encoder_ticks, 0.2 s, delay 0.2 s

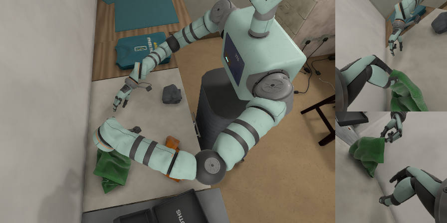R joints 51 27 -41 89 41 -39 25, 615 11 937, 46 32 -83, 59 59 55, 30, tips 12 10 105, 13 69 106, 5 36 62. L joints 78 54 -57 72 129 -78 -18, 603 175 1011, 1 -1 -100, -36 93 -1, 0, tips 13 -32 103, 14 -45 104, 6 -38 53. Torso joints 250. Base. Camera 425 501 1648, -4 -51 -86, -98 17 -5
2632,2357,1580,3059,2510,1599,2332,30,12,10,105,13,69,106,5,36,62,2938,2664,1400,2868,3512,1159,1847,0,13,-32,103,14,-45,104,6,-38,53,250,0,0,2048

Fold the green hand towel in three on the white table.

2692,2541,1593,3143,2844,1503,2363,30,13,10,105,13,69,106,5,36,62,3005,2677,1423,2883,3576,1165,1881,1,14,-43,99,16,-35,100,6,-38,53,249,0,0,2048
